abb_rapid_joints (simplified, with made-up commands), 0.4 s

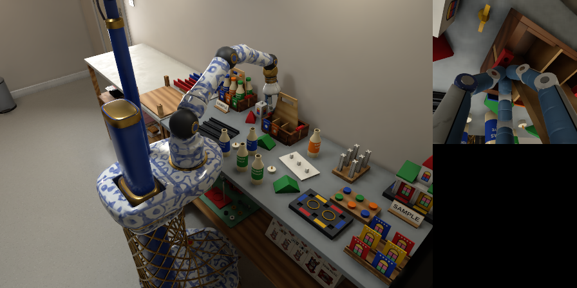R joints -20 58 -16 60 4 66 100, 651 88 104, -1 -18 -98, 0 -98 18, 2, tips 0 -7 147, 9 5 147, -8 5 148. Torso joints 593. Base. Camera -421 -855 947, 47 64 -60, 79 -62 -4
MoveAbsJ [-20.5,58.0,-16.2,59.9,4.1,65.7,100.0], v10, fine, tool0;
g_MoveTo 1.7;
Set_thumb [0.0,-6.8,147.4];
Set_index [8.5,5.2,147.1];
Set_middle [-8.3,5.1,147.5];
Set_torso [593.0];
Set_base [0.0,0.0,0.0];

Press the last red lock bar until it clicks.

MoveAbsJ [-20.6,58.4,-16.1,60.3,4.2,64.9,100.1], v20, fine, tool0;
g_MoveTo 0.0;
Set_thumb [0.0,-2.0,145.4];
Set_index [2.6,1.8,144.2];
Set_middle [-1.4,0.7,144.5];
Set_base [0.0,-0.1,0.0];
